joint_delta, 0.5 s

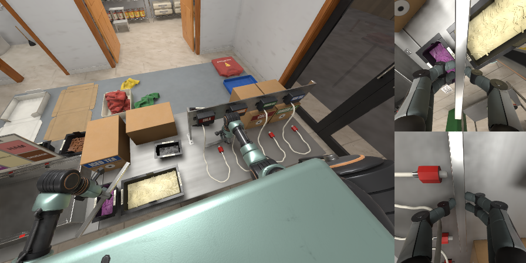R joints 13 13 73 11 -83 -5, 496 -345 907, 5 -4 -100, 100 3 5, 14, tips 0 -16 144, 12 15 145, -12 15 145. L joints -14 35 122 36 -103 69, 341 339 1040, -1 -1 -100, -64 -77 1, 14, tips 0 16 145, 12 -16 146, -12 -15 146. Torso joints 940. Base. Camera 121 -22 1689, 53 -17 -83, -31 -95 0

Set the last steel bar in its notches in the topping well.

R478509571511454383486t500519491i500485494m500484494 L500501501501500501487t500479490i500516494m500516493 B500500500
